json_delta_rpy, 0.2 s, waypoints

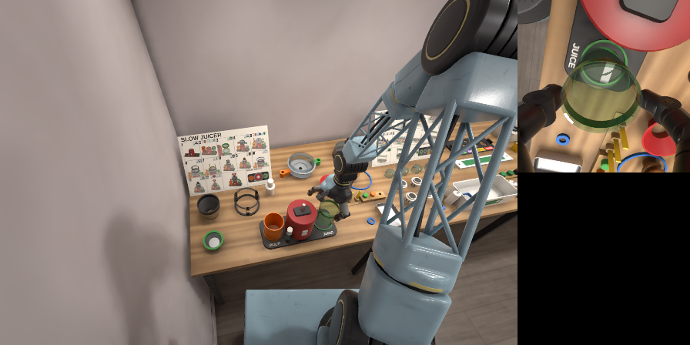R 542 -93 148, 1 1 -100, 89 45 2, 76, tips 0 -53 176, 30 95 176, 0 46 178, -30 95 176. Base. Camera 19 203 984, 65 -1 -76, -1 -100 0

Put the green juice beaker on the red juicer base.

{"arm": {"position": {"x": -0.8, "y": 1.7, "z": -13.0}, "rotation": {"roll": 0.0, "pitch": -0.3, "yaw": 0.1}, "grip": 0.41, "thumb": {"thumb_x": 0.0, "thumb_y": 14.9, "thumb_z": -1.6}, "index": {"index_x": 0.0, "index_y": 0.9, "index_z": -0.7}, "middle": {"middle_x": 0.0, "middle_y": -22.9, "middle_z": -4.8}, "ring": {"ring_x": 0.0, "ring_y": -0.9, "ring_z": 0.4}}, "base": {"forward": 0.4, "left": 0.0, "turn_left": 0.1}}
